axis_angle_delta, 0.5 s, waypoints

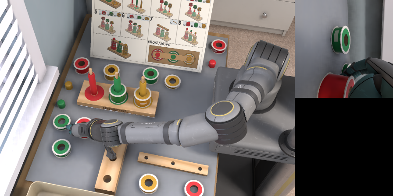R 577 161 794, 11 -61 -79, 98 18 0, 52, tips 12 7 105, 20 72 105, 5 71 105. Base. Camera 296 720 1848, 8 -56 -83, -99 -16 2

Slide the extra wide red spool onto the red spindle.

position: 0.0 -0.1 4.0; rotation: 0.00 0.03 -1.00 3.0; gripper: 3.7; thumb: 0.2 1.4 -0.1; index: 0.0 -0.7 0.0; middle: 0.0 -0.8 0.0
base: 0.0 0.0 0.0
